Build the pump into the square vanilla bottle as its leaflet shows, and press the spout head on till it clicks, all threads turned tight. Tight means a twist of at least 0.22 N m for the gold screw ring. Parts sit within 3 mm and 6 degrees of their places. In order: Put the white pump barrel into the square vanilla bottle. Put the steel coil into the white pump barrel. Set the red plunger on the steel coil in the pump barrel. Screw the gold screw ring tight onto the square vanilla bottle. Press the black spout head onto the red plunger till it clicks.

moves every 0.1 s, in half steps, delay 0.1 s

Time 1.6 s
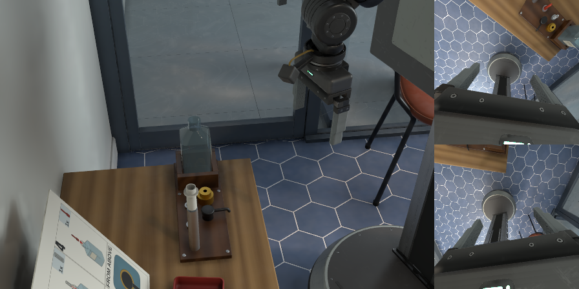C539 R541646537500600500456500590110e521576597 L544663463500600500456500590110e593566429

hold
B502500495
B506500483
B511500467
R497502503 B516499452
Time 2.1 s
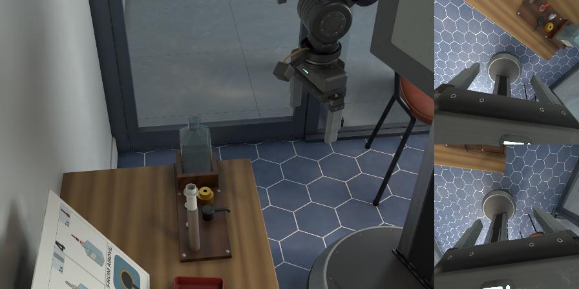C539 R540646541500600500460500592110e522576602 L539663466500600500460500592110e586566430

L494500504 B520499441
B522499435
R499500502 B523499432
L502500501 B523498431
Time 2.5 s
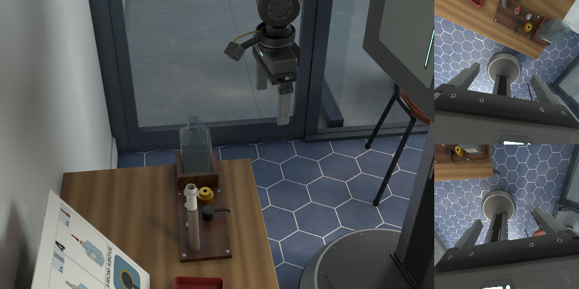C539 R535646556500600500478500598110e530576619 L520663483500600500479500598110e560566439

B521499437
B518499447
B514499460
B508499476
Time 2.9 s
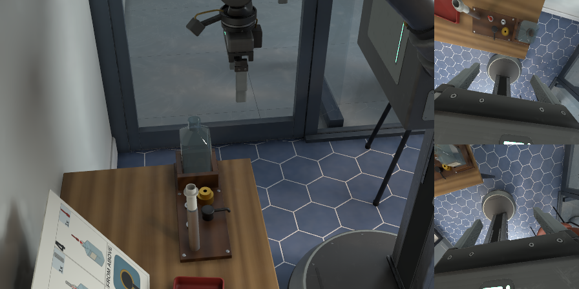C539 R534646570500600499495501600110e539576633 L506664500500600500495500600110e539566450

L504498495
R504498495 L504498493
hold
hold
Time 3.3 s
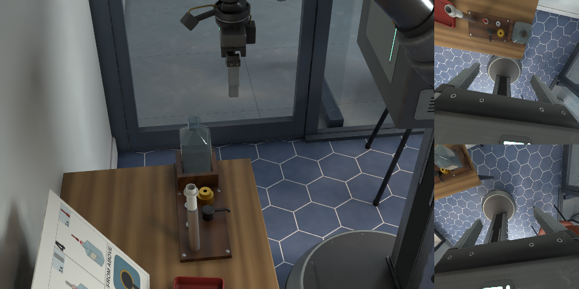C539 R535646570500600500496500600110e540576634 L506663501500600500496500600110e537566451

hold
hold
hold
hold
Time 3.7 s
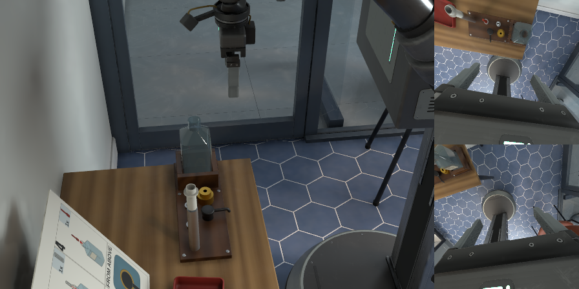C539 R534646571500600500496500600110e540576634 L506664501500600500496500600110e537566451

L495508484500500500460 B500500500
L487516469500498500460
L481522456500486500460
L477524448500472500460
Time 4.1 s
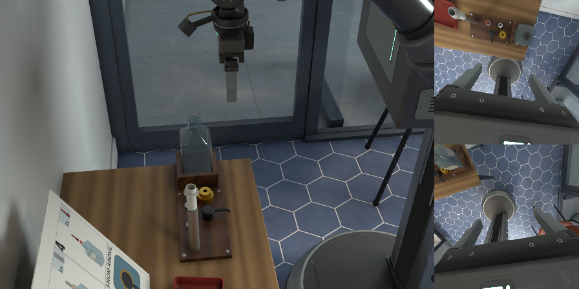C539 R534646571500600500496500600110e540576634 L504666496500600500493500600086e536568447

L477526447500462500460
L480524452500460500461
L481522456500460500500
L481522456500460500500
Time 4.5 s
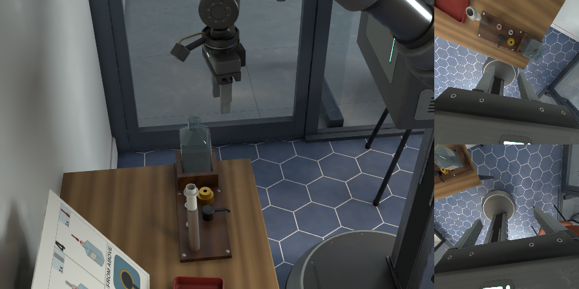C539 R534646571500600500496500600110e540576634 L499671487500600500467500594035e533572440

L481522456500462500500
L482522457499462502500
L482520457499462502500
L484520459500462500500e487532462
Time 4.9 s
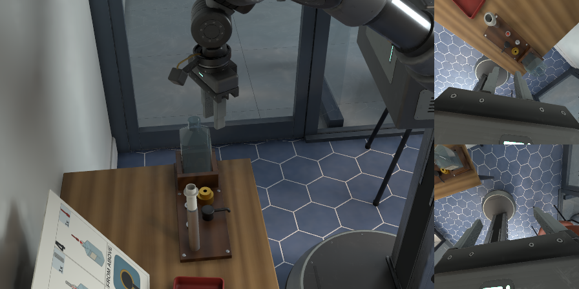C539 R534646571500600500496500600110e540576634 L495675478500600500443500582033e532576434

L482520458500462500500e488536460
L482522458500460500500e488540460
L481522456500460500500e489540461
L481524454500460500500e491536463
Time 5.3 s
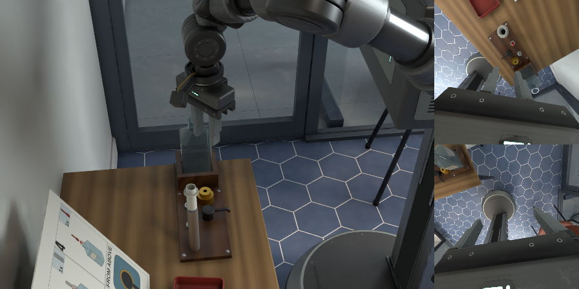C539 R534646571500600500496500600110e540576634 L492679470500600500424500564033e529584426

L480524452500462500500e494532467
L480528452500464500500e491538468
L478528451500472500500e493542464
L479528453499482502500e495538469
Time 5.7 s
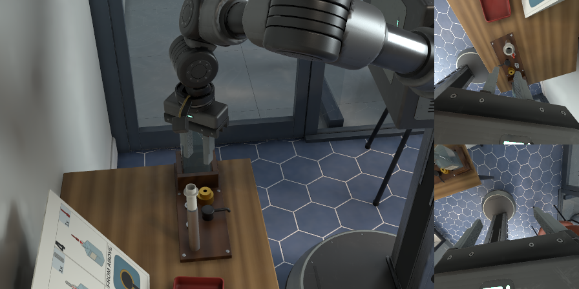C539 R534646571500600500496500600110e540576634 L488685460500600501410500544033e528591419

L484524463
L490522474
L496518486498500499500
L499516496
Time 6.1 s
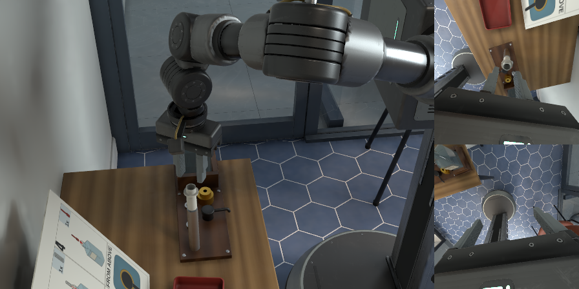C539 R534646571500600500496500600110e540576634 L485689454500600500409500541033e527595416

L500510500500500500500
L499506502
L500502500
hold
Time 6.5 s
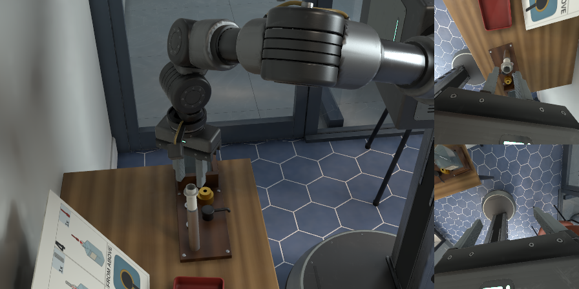C539 R534646571500600500496500600110e540576634 L485691454500600500409500541033e527596416

hold
L500512500
L498524499
L498530499
L500526500500500500479
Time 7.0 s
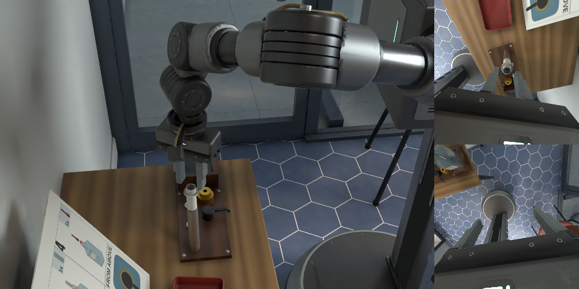C539 R534646571500600500496500600110e540576634 L485694454500600500409500541033e526598416

L502516501
L500508500
hold
hold
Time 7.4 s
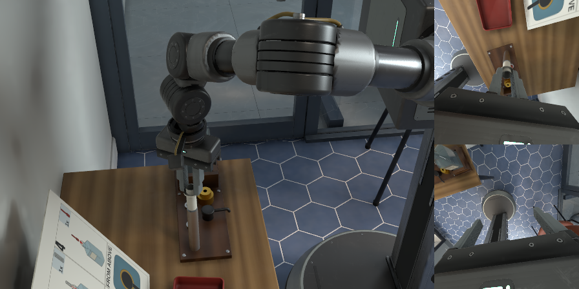C539 R534646571500600500496500600110e540576634 L485697455500600500409500541019e525600416

hold
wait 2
L500484500
L500462500500498500500
L500436500500494500500
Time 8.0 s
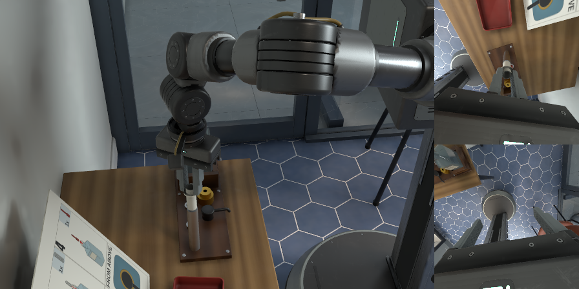C539 R534646571500600500496500600110e540576634 L485695454500600500409500541018e526598416

L502422501500486500500
L502406501500476500500
L500398500500466500500
L500396500500462500500
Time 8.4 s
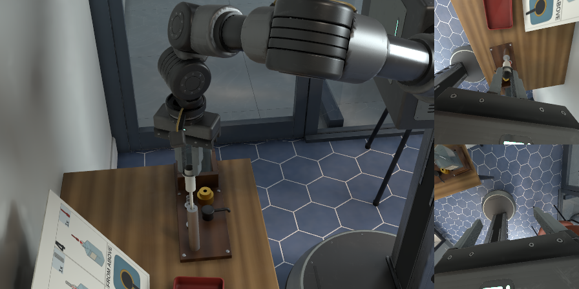C539 R534646571500600500496500600110e540576634 L485679455500600500405500530018e531589416

L501402503498462499500
L500406513500462500500e524442531
L500412525500462500500e523438545
L500430546500462500500e512450554
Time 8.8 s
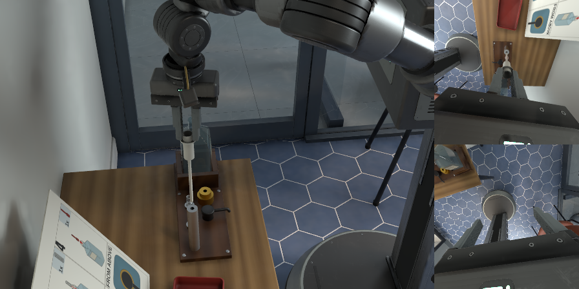C539 R534646570500600500496500600110e540576634 L485659456500600500400500504018e536578421

L500448567500460500500e501462563
L499470582501460498500e493472569
L497486587500462500500
L497496594500462500500
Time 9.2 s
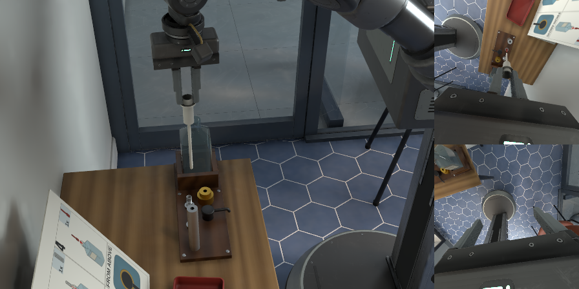C539 R534646571500600500496500600110e540576634 L485650469500600500403500477018e535572433

L498500598500460500500e479500571
L499500601500462500500e485496579
L498500604500464500500e486500582
L500500599500470500500e486508575
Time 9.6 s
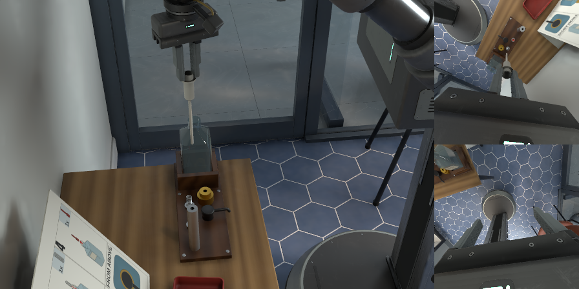C539 R534646571500600500496500600110e539576634 L485650488500600499412500452018e532572449

L499502590502478501500e488510570
L500504573e491510560
L499506561500496500500
L501508544
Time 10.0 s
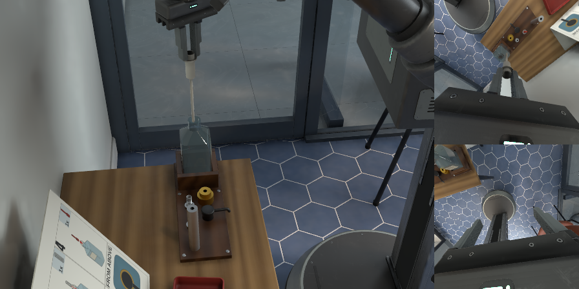C539 R534646571500600500496500600110e540576634 L485650505500600500419500442018e530574462

L500510532
L501512517
L500512506
L500510500
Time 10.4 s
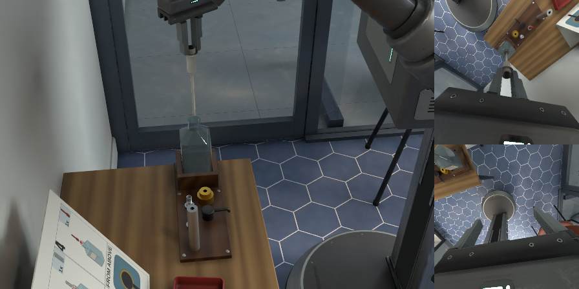C539 R534646571500600500496500600110e540576634 L485652511500600499419500441018e529575466

hold
hold
L500500500
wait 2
L501516498
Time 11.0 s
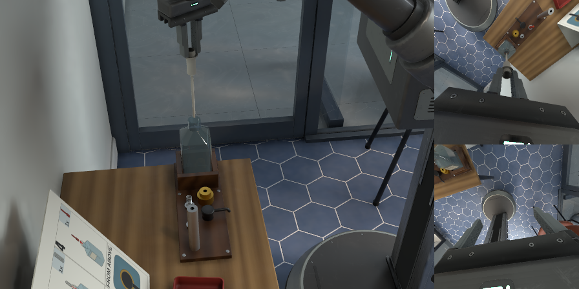C539 R534646571500600500496500600110e540576634 L485653511500600499419500441018e529576465

L501534498502500501500
L501558498
L501576498
L500590500
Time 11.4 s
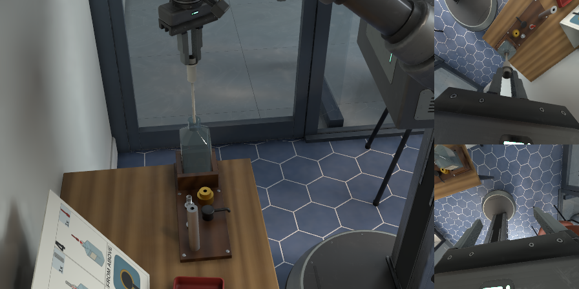C539 R534646571500600500496500600110e540576634 L485661511500600500419500441018e524581462

L500596500
L500596500
L502592501
L500578500
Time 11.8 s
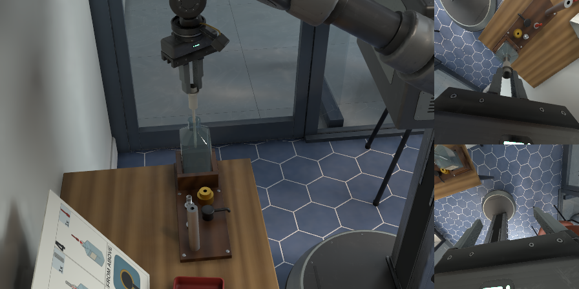C539 R534646571500600500496500600110e540576634 L485680511500600500419500441018e518593461

L500564500
L503548499
L503534499
L500522500
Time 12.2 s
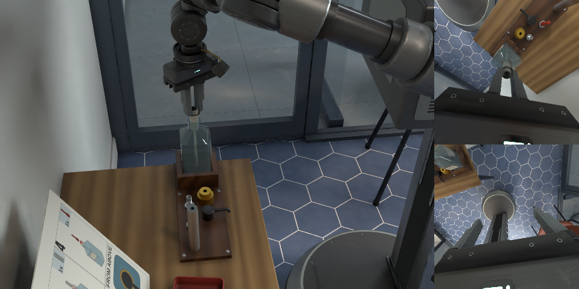C539 R534646571500600500496500600110e540576634 L485692511500600500419500441018e515599461

L500514500500500500510
L500508500
hold
hold
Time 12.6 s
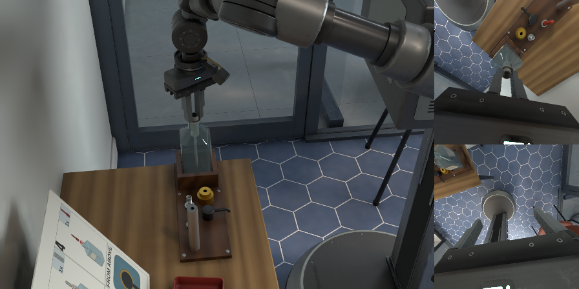C539 R534646571500600500496500600110e540576634 L485695511500600500419500441028e514601461

hold
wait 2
L501482498500500500496
L499464496500498500500
L499454489500488500500
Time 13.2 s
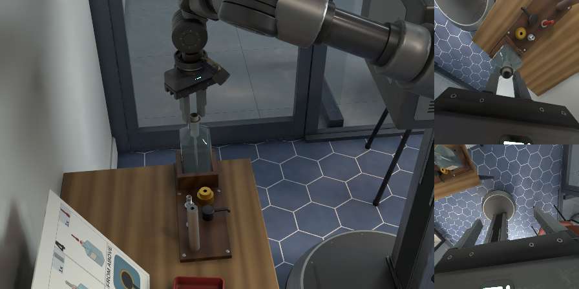C539 R534646571500600500496500600110e540576634 L485693511500600500419500441028e515599461

L498458479500478500500
L496476465500470500500
L494500454500468500500
L494524454500466500500
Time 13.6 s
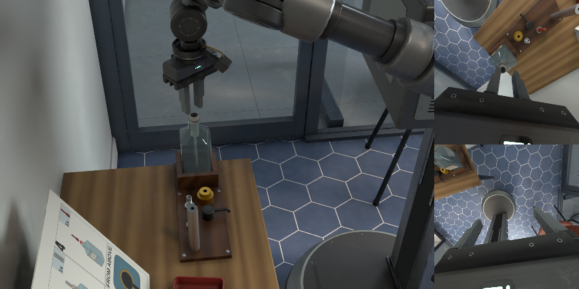C539 R534646571500600500496500600110e540576634 L484686506500600500429500429024e516596455

L495534456500462500500
L496538461500462500500e491526468
L497540463500462500500e493526470
L496542465500462500500
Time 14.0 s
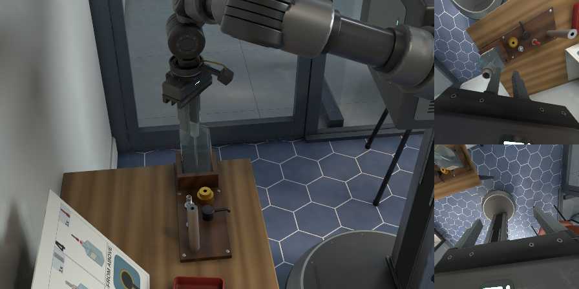C539 R534646571500600500496500600110e540576634 L483693497500600500449500414024e514601448

L498544466500460500500
L496544467500460500500
L497548470500462500500
L497550472500462500500
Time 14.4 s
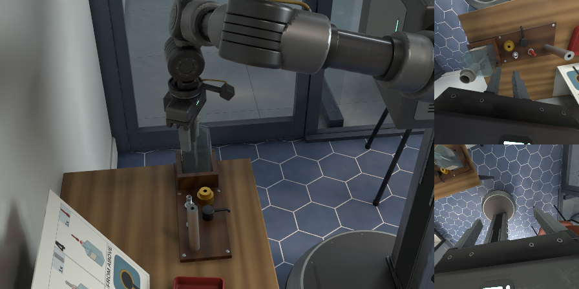C539 R534646571500600500496500600110e540576634 L482702491500600500474500403024e513609442

L497552476500462500500
L497556478500460500500
L498560479500462500500
L499560483500474500500
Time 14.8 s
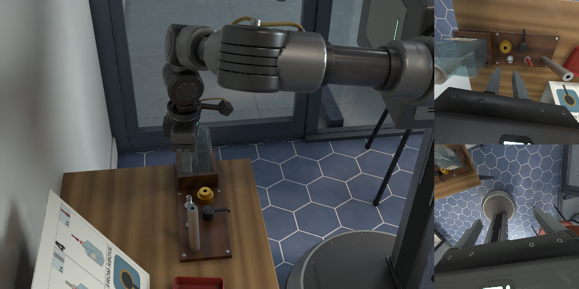C539 R534646571500600500496500600110e540576634 L481712486500600500500500400024e511618439

L499556489500486500500
L499546496
L501534498
L500524500
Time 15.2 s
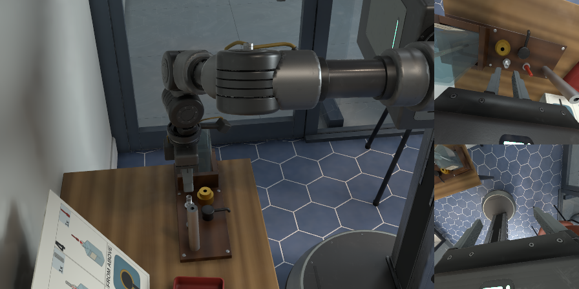C539 R534646571500600500496500600110e540576634 L481723484500600500510500400024e510625438

L500518500
L500512500
L500506500
hold
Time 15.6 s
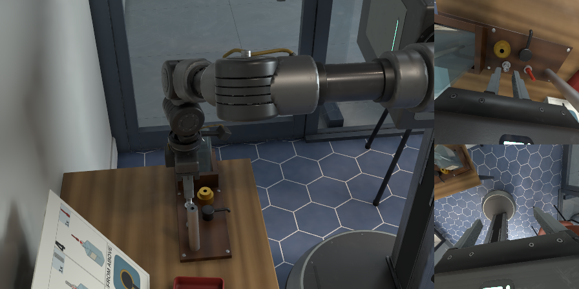C539 R534646571500600500496500600110e540576634 L481726484500600500510500400024e510627439

hold
hold
L500512500
L499524502497498501500
L499528502e496514511
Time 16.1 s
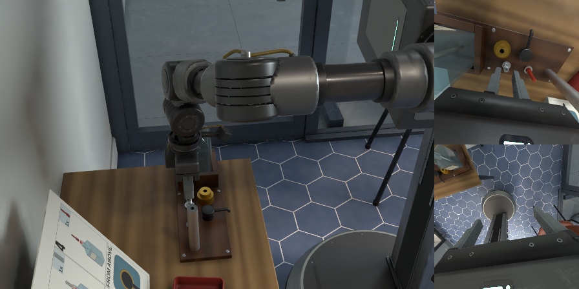C539 R534646571500600500496500600110e540576634 L481728484500600500510500400024e510629439

L500524500500500500484e498508508
L501514498e500508500
L500508500500500500500e499506502
hold
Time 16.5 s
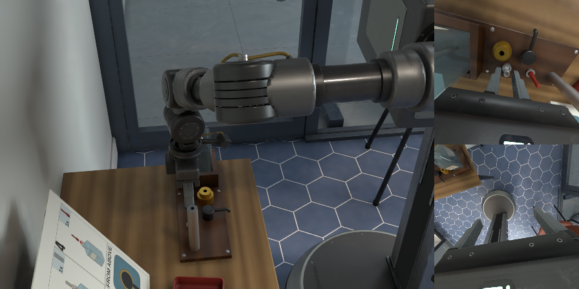C539 R534646571500600500496500600110e539576634 L481732484500600500510500401013e510630441

hold
hold
L500502500500500500496
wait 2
L500482500
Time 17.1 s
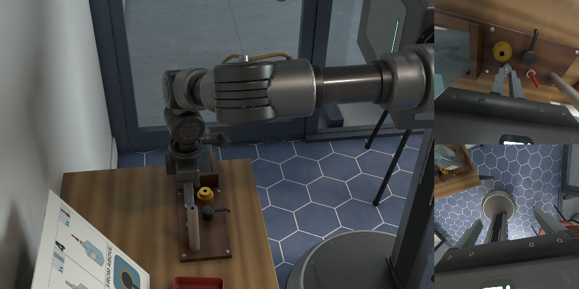C539 R534646571500600500496500600110e540576634 L481732484500600499510499401012e510630441

L500462500500498500500
L499438502500488500500
L503424503500476500500
L501416509500468500500
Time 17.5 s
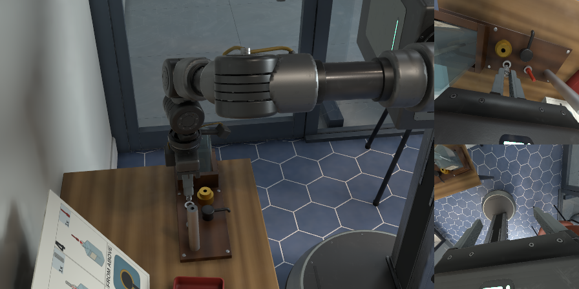C539 R534646571500600500496500600110e540576634 L481721484499600499518500402012e510624439

L502416513500464500500
L503418518501460498500
L503422522501460498500e506452513
L503426528500460500500e509440524
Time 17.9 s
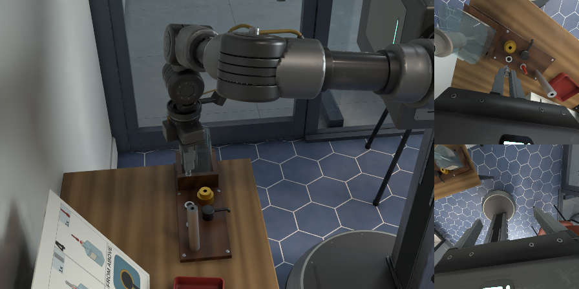C539 R534646571500600500496500600110e540576634 L481705488500600500543500410012e512614439

L505428535500462500500e511436533
L507430544500462500500e512436542
L507434551501462498500e511446544
L507440557500462500500e511452552
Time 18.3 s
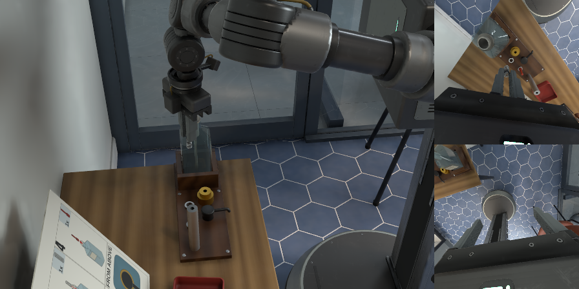C539 R534646571500600500496500600110e540576634 L483691496500600500565500424012e514602447

L508444559500466500500e513454557
L507454557500478500500e513462552
L507464551500488500500e510474547
L504484539
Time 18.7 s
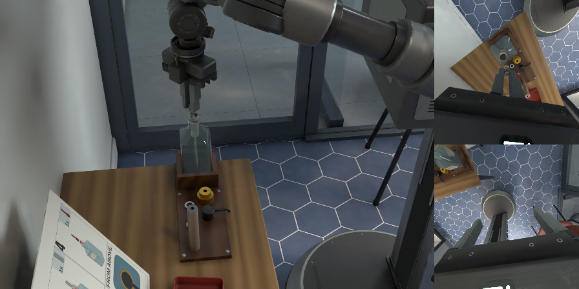C539 R534646571500600500496500600110e540576634 L484682507500600500577500436012e517595457

L504498527
L502510513
L499512504
L500510500
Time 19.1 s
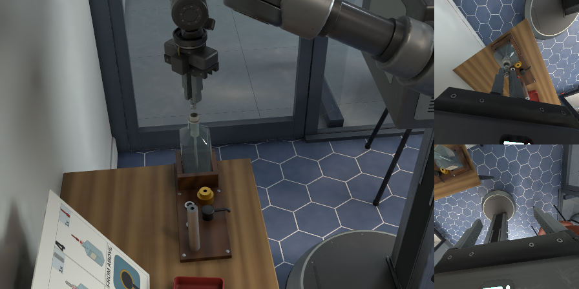C539 R534646571500600500496500600110e540576634 L485683511500600500578500437012e516596460

hold
hold
L500500500
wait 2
L500512500
L502524501
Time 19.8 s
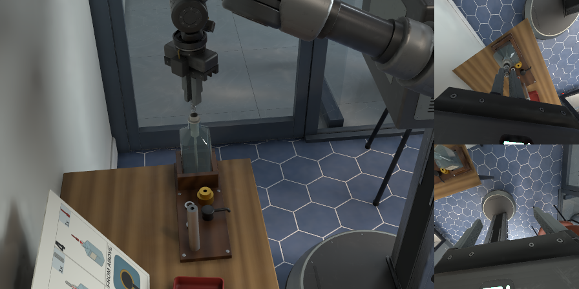C539 R534646571500600500496500600110e540576634 L485683511500600500577500437012e516596460

L502532501
L500530500
L500528500
L500524500500500500511
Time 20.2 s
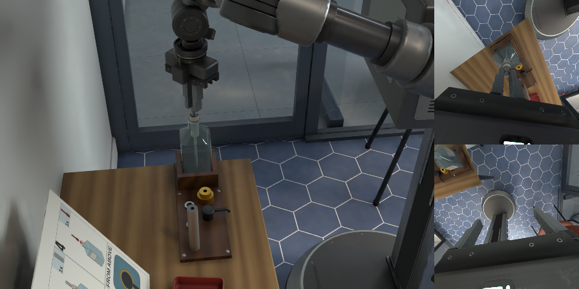C539 R534646571500600500496500600110e540576634 L485689511500600500577500437012e514600460

L500516500
hold
L500502500
hold
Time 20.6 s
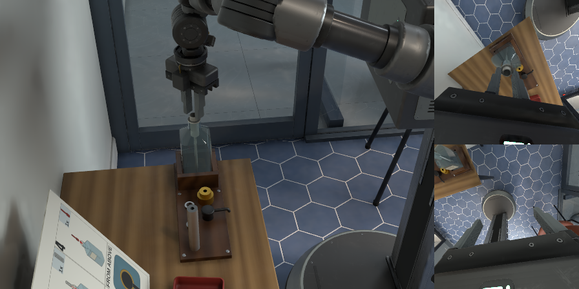C539 R534646571500600500496500600110e540576634 L485692511500600500577500437023e514602460

hold
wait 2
L502484494
L500472485500498500500
L500476468500492500500
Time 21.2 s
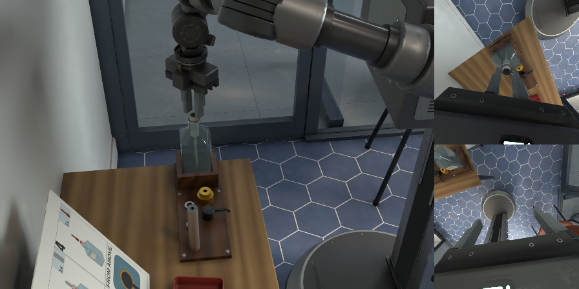C539 R534646571500600500496500600110e540576634 L485690510500600500578500437023e514600459

L498494453500482500500
L497514438500472500500
L497530432500464500500
L497538432500460500500e497524442
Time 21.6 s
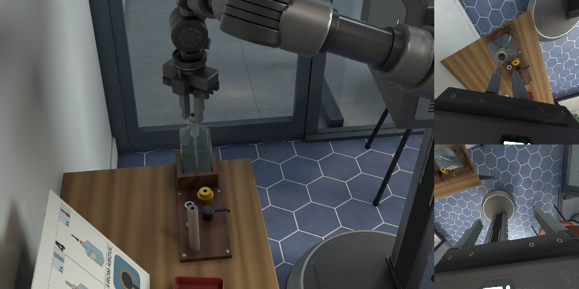C539 R534646571500600500496500600110e540576634 L484691499500600500587500451023e514602449

L499542439500460500500
L499542443500460500500
L499544445500460500500
L497544444500460500500
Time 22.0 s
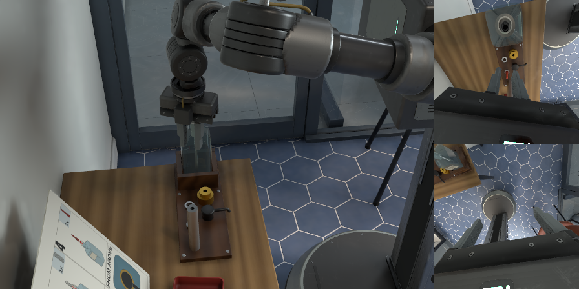C539 R534646571500600500496500600110e540576634 L484700487500600500597500477023e514608439

L497548442500462500500
L498550441500462500500
L500552441500464500500
L499550449500474500500
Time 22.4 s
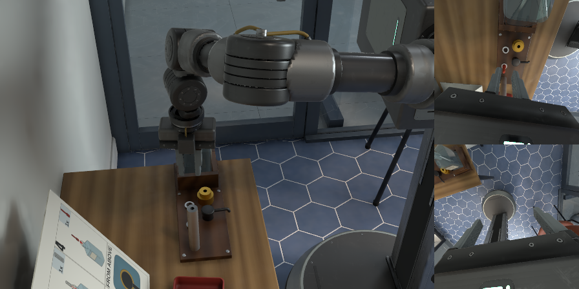C539 R534646571500600500496500600110e540576634 L483709476500600500600500503023e514616429

L499546458500484500500
L498538472
L499530483e501514492
L501524492
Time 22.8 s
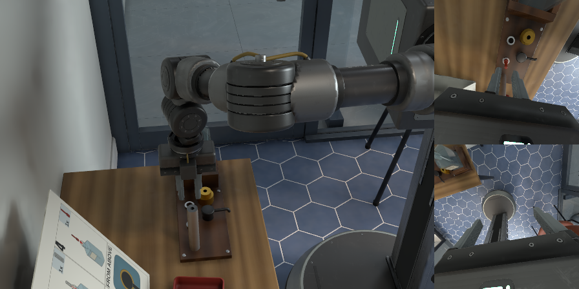C539 R534646571500600500496500600110e540576634 L483718469500600500599500510023e515621425

L499518497
L500510500
L500506500
hold
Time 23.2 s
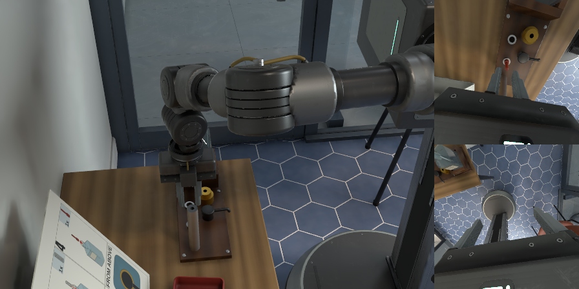C539 R534646571500600500496500600110e539576634 L483720469500600500600500510023e514623425

hold
hold
L499508502
L499518502
L501528503
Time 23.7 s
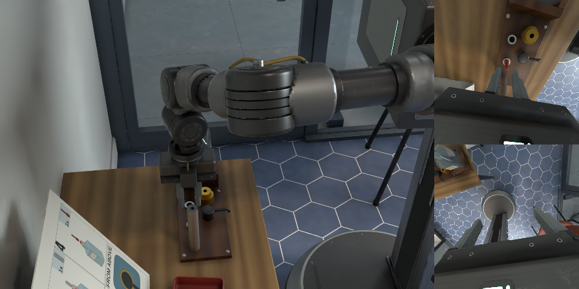C539 R534646571500600500496500600110e539576634 L483721469500600500600500510023e514624426

L500530500
L500526500
L501520498500500500477
L500512500
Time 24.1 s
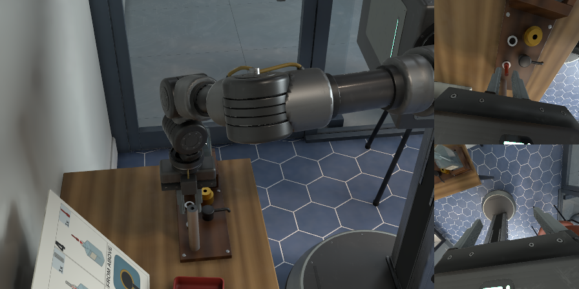C539 R534646571500600500496500600110e539576634 L483727469500600500600500510023e514628426

hold
L500502500
hold
hold
